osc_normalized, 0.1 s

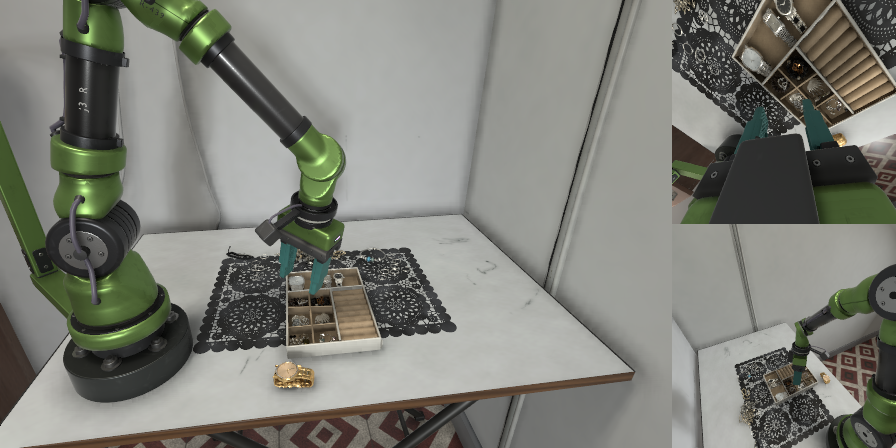R 228 -151 810, 1 25 -97, 14 -96 -24, 50. Camera -150 -517 1156, 72 55 -43, 61 -79 -1

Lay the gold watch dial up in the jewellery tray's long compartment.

[-0.105, -0.068, -0.007, -0.055, 0.030, -0.242, -0.07]
